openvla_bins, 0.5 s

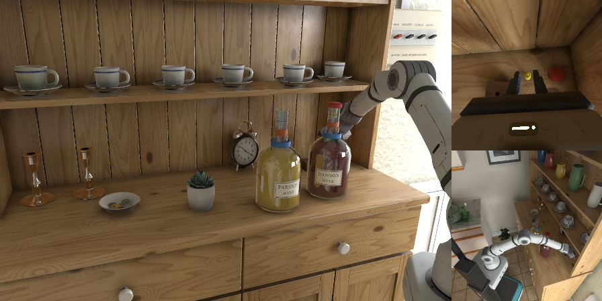R 395 -11 1523, -23 54 81, 94 -10 34, 26. Base. Camera 521, 1 -95 -31

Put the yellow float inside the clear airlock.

126 138 138 128 128 128 61 128 128 128
